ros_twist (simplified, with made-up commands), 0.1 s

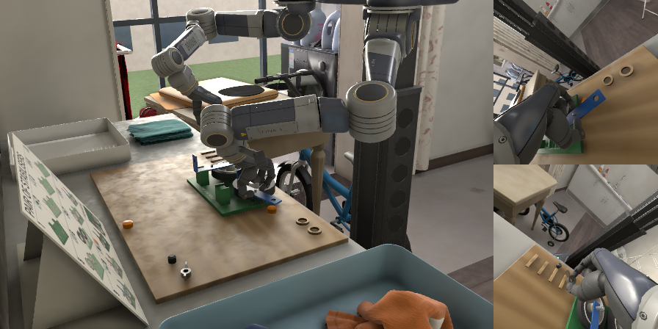R 388 -206 139, 0 0 -100, -100 -5 0, 5, tips 18 33 125, 16 61 126, 6 45 63, -10 43 56, -22 42 51. L 427 175 78, 1 -19 -98, 96 29 -5, 11, tips 17 -29 107, 17 -65 108, 6 -45 62, -10 -43 56, -22 -42 50. Base. Camera 876 1076 555, -40 -84 -37, -90 44 -3

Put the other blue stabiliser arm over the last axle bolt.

right_twist: {linear: {x: 0.000, y: 0.000, z: 0.000}, angular: {x: 0.00, y: 0.00, z: 0.00}}
right_gripper: {position: 0.000}
right_thumb: {thumb_x: 0.000, thumb_y: 0.000, thumb_z: 0.000}
right_index: {index_x: 0.000, index_y: 0.000, index_z: 0.000}
right_middle: {middle_x: 0.000, middle_y: 0.000, middle_z: 0.000}
right_ring: {ring_x: 0.000, ring_y: 0.000, ring_z: 0.000}
right_little: {little_x: 0.000, little_y: 0.000, little_z: 0.000}
left_twist: {linear: {x: 0.016, y: -0.103, z: 0.056}, angular: {x: 0.06, y: 0.00, z: 1.32}}
left_gripper: {position: 0.000}
left_thumb: {thumb_x: 0.000, thumb_y: 0.000, thumb_z: 0.000}
left_index: {index_x: 0.000, index_y: 0.000, index_z: 0.000}
left_middle: {middle_x: 0.000, middle_y: 0.000, middle_z: 0.000}
left_ring: {ring_x: 0.000, ring_y: 0.000, ring_z: 0.000}
left_little: {little_x: 0.000, little_y: 0.000, little_z: 0.000}
cmd_vel: {linear: {x: 0.000, y: 0.000}, angular: {z: 0.00}}
